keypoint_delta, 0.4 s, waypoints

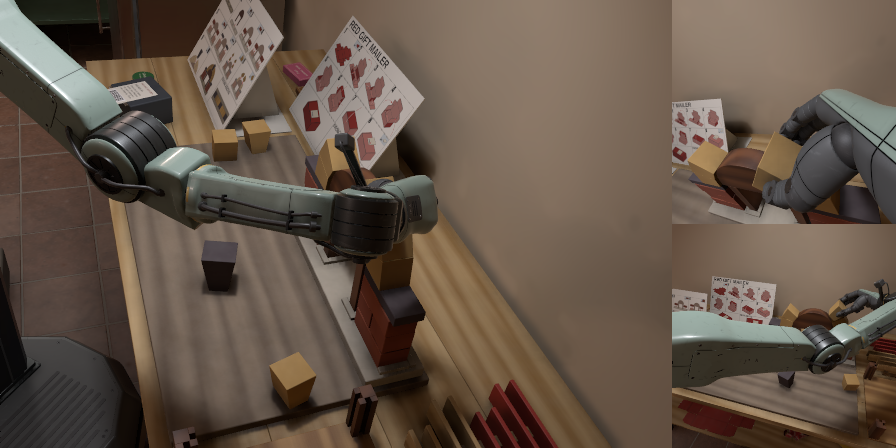R 138 605 792, -27 64 72, 94 0 35, 48, tips 19 20 149, 30 88 150, 8 88 150, -13 51 67. Base. Camera 926, 8 64 76, 99 -12 0

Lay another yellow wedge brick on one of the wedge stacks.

R524510517515501506488501494t503530494i498486497m499486496r500500500 B500500500
